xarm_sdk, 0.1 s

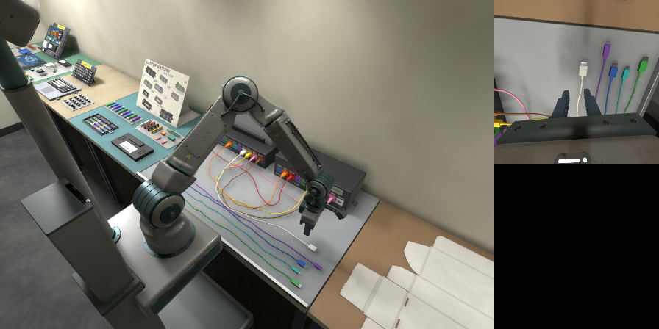R 407 -322 79, -1 1 -100, -99 -15 0, 28. Base. Camera -180 -532 890, 58 49 -66, 64 -77 -1
arm.set_servo_cartesian([407.4, -322.4, 79.1, 179.7, 0.4, -81.4])
arm.set_gripper_position(215)
base.move(0.0, 0.0, 0.0)

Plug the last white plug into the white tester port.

arm.set_servo_cartesian([395.7, -349.9, 61.4, 179.7, -0.1, -87.2])
base.move(-0.1, 0.0, 0.0)
